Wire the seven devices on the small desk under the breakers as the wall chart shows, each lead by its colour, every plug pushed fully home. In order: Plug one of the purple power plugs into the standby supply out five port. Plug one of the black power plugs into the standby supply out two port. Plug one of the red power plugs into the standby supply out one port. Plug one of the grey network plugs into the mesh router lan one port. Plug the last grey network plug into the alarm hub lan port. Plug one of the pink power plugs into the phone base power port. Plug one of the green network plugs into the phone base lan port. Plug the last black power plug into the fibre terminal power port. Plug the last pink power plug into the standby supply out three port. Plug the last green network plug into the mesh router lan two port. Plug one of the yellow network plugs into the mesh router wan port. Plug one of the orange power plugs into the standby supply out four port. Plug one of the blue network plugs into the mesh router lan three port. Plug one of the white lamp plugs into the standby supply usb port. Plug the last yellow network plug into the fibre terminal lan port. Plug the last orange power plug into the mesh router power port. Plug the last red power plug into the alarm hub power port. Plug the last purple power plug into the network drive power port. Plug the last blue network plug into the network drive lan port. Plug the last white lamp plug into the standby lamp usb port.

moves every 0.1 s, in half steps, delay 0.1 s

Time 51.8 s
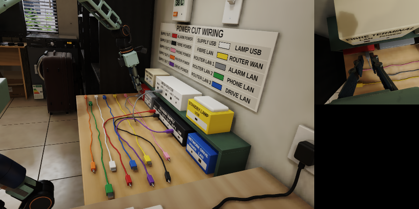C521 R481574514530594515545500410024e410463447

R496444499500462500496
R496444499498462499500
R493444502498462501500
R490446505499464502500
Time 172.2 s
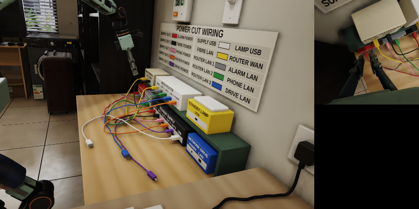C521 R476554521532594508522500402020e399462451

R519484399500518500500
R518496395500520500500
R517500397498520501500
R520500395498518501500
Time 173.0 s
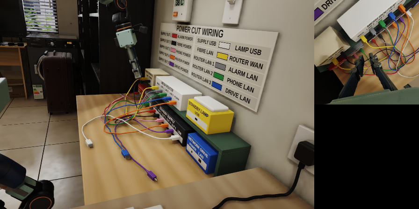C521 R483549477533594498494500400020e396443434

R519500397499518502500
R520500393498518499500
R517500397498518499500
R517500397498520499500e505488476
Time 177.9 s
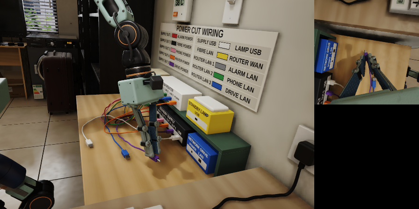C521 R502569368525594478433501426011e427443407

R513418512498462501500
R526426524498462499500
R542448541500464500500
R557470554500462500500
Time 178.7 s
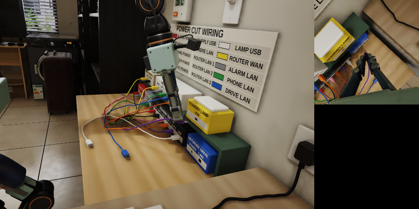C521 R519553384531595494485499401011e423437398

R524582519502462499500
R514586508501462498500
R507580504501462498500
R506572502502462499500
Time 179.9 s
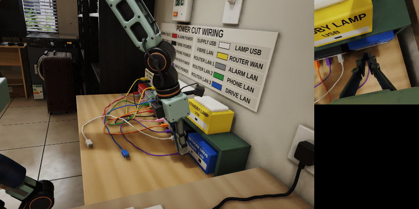C521 R525582389531595511536500407011e443452381

R512502503
R512500503
R513498504
R517498505
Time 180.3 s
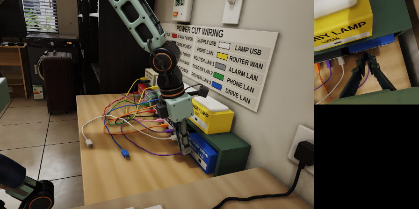C521 R527582389529595512535501406011e444453381

R521498506
R523500507
R521500506
R513498504
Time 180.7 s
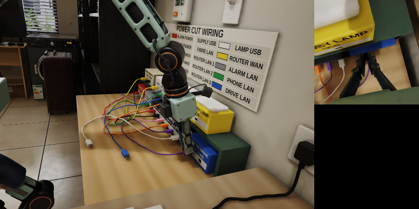C521 R529582390528595511535501406011e446455383

R506498502
R498498499
R496498499
hold
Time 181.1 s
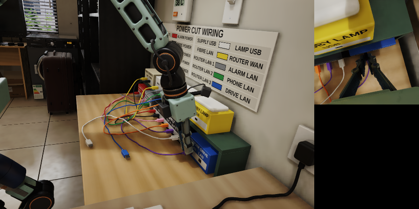C521 R529582390529595511535500406011e445454382

hold
R496498499500500500514
R496498499500500500513
hold
R501500498
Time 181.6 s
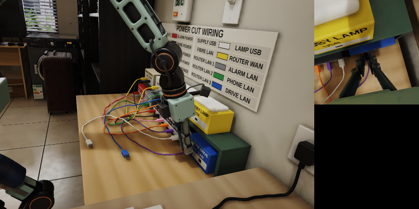C521 R528582390530595511535500406018e445454382

hold
hold
R499488502
R498466499500502500500
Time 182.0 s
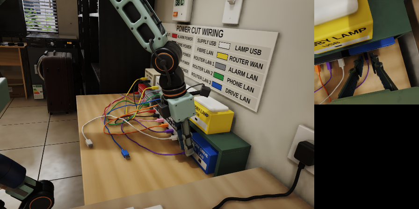C521 R528582389530595511535500406024e445454382

R496442499500512500500
R496426499500526500500
R492418498500536500500
R490414497499538502500
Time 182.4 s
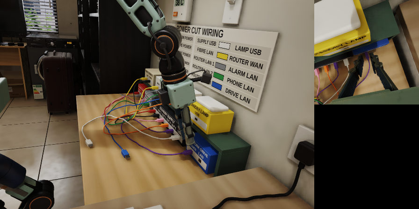C521 R528571389531595509526500403024e439447385

R478420498499538502500
R458430500498538499500
R439450503498538499500
R424472503499538502500
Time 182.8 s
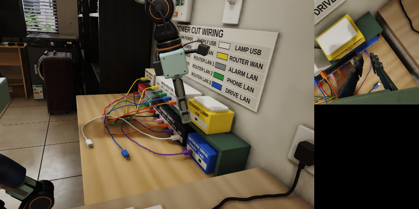C521 R522553389533595499497500400024e426438394

R416490503499538502500
R413498504499538502500
R413502504498538501500
R412506504498540501500
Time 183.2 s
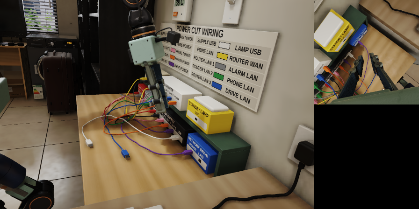C521 R504549390531595490468501405024e411432400

R417518505499538502500
R426536504499538502500
R441556502499538502500
R466574503499538502500
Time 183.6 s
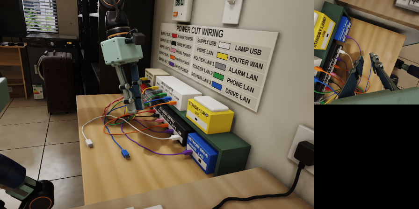C521 R488552391528595483445501416024e401429404

R485580500499538502500
R494576498499538502500
R496562499500536500500
R499544502500528500500e529540544
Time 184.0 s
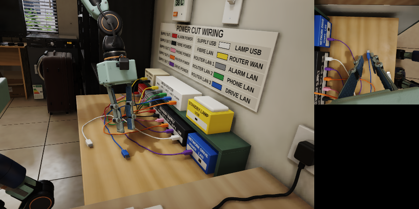C521 R482569391519595474421499439024e410438418

R500528500500518500500
R500512500
hold
hold
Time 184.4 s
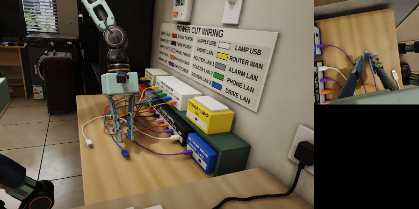C521 R482576391515594471413499451024e414444425

hold
R500516500
R500530500
R501536498
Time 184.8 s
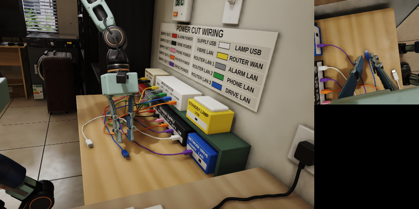C521 R482576391516594471413500451024e415445425

R502534501502500499500
R500528500
R500518500
R500510500
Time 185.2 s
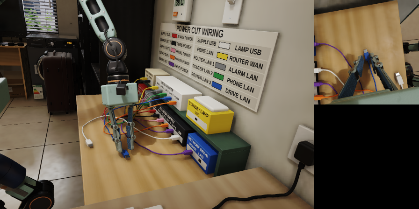C521 R482584391516595472413500451024e420448426

hold
hold
R500498500500500500476
hold
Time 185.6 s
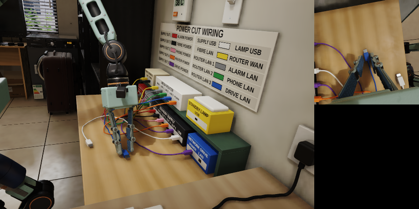C521 R482586391516595472413500451024e421449426

R500500500
hold
hold
hold
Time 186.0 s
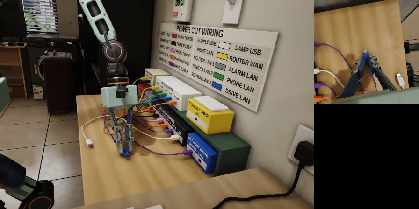C521 R482586391516595472413500451015e420449426

hold
hold
R500476500500498500500
R500448500500494500500
R498422499500482500500
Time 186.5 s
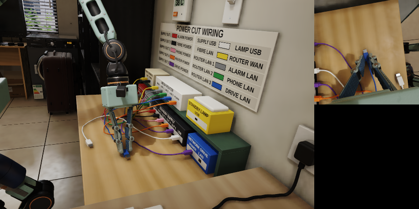C521 R482586391516595472413500451015e419448426

R500410500499468502500
R502406499498464501500
R509406496498462499500
R527416491500462500500
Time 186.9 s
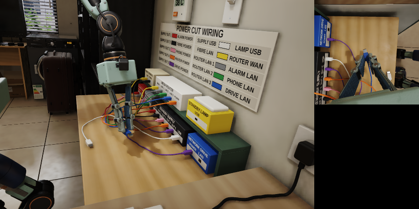C521 R482568391521595476423500436015e406435415

R551432481499462502500
R574458473498462501500
R588482469498462499500
R592496468501462498500
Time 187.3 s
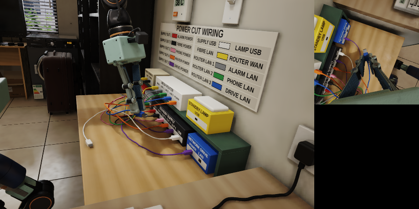C521 R492550387527595483448499415015e404430403

R592498468501462498500
R592504468501462498500
R590514470501462498500
R578538475501462498500
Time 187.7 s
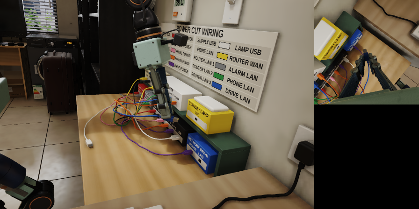C521 R512550380530595491474499403015e419435396

R561562484501462498500
R541582493501460498500
R523590500501460498500
R511588505501462496500
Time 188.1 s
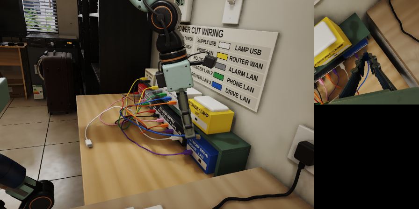C521 R526562376531595500503499400015e434444387

R507580506501464498500
R503562505500468500500
R501546502500474500500
R501522502501486498500
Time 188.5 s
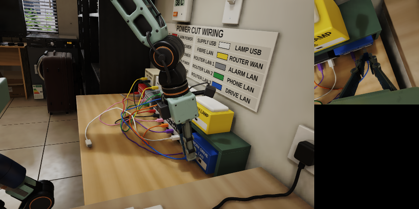C521 R528578377530595508527499404015e444452377

hold
hold
hold
hold
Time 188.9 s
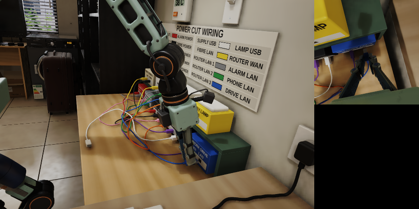C521 R528582377530595511536499407015e445454374

R504502501
R508502502501500502500
R510502503
R512502503
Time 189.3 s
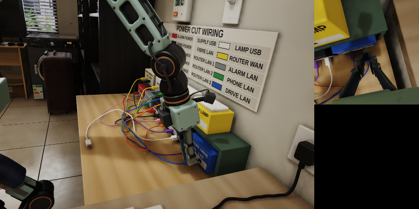C521 R529582377530595511536499407015e446455374

R517500507
R521500508
R524500509
R523500509
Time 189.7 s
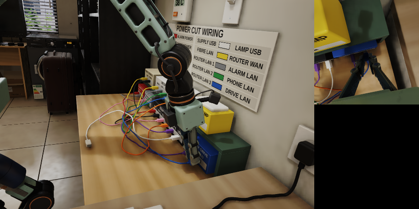C521 R531583378529595511536500407015e447457375

R521500508
hold
R504500501
R496500499
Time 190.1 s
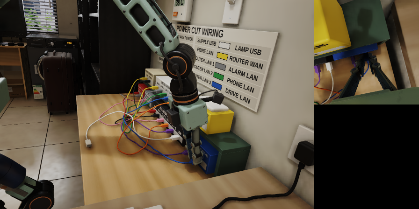C521 R533582379527596511536500407015e448458376

R494500498
hold
R496500499500500500500
hold
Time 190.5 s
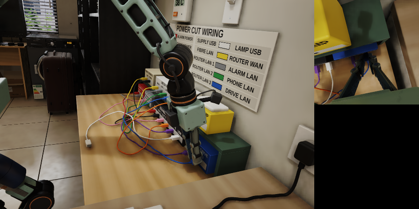C521 R533583379530595511536500407015e447457375

hold
R496500499500500500514
R496500499500500500509
hold
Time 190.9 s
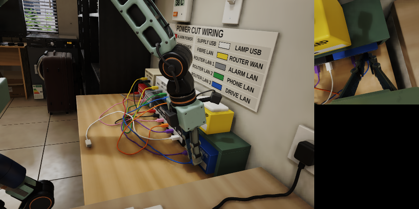C521 R533583379530595511536500407017e447457375

hold
R500496500
R499476498499502502500
R499450498500506500500
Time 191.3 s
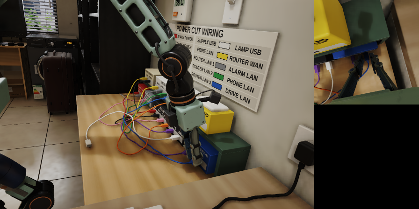C521 R532582379530595511536500407024e447456375

R496426499500516500500
R494414500500528500500
R488408499500536500500
R478412498499536502500
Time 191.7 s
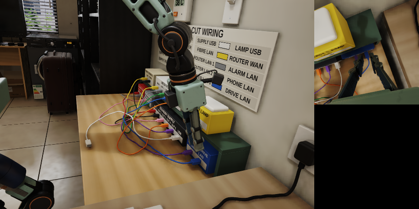C521 R532570378531595509527500404024e440448380

R456430500499534502500
R432452503500536500500
R416478503500536500500
R409498505499536502500
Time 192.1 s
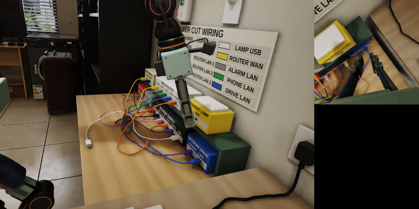C521 R522552378532595499497500400024e426438388

R407510505498534501500
R405512506498534501500
R405512506499536502500
R407512505499536502500
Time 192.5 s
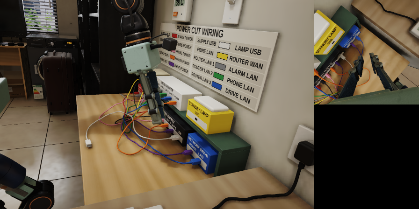C521 R504552379532594491473500404024e412431394

R409514505499536502500e449488527
R411522506499536502500
R422542505499536502500
R439562503499536502500
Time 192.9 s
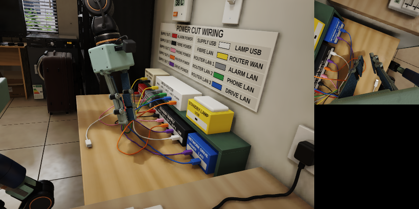C521 R484555380528595483448500414024e400428399

R464574502499536502500
R485572500499534502500
R496558499499528502500
R498540499500522500500
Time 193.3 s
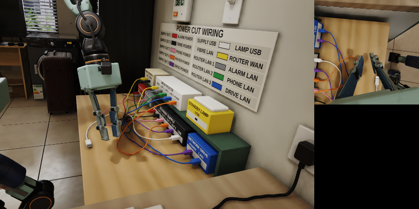C521 R472571381521595475425500434024e407434412

R500520500501512498500
hold
hold
hold
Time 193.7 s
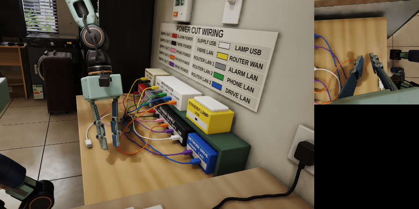C521 R472576381519594473418500442024e412438417

R483500516500504500500
R463500533500510500500
R446500549500512500500
R436502557499514502500
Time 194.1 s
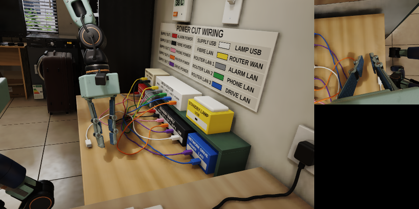C521 R468576384518594473416500445024e408438419

R438500555499516502500
R444500549500516500500
R458500538500514500500
R469502527499510502500
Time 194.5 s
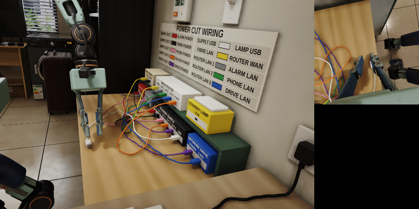C521 R455576396515594471411500455024e395438427

R485502515
R494500505502502501500
hold
hold
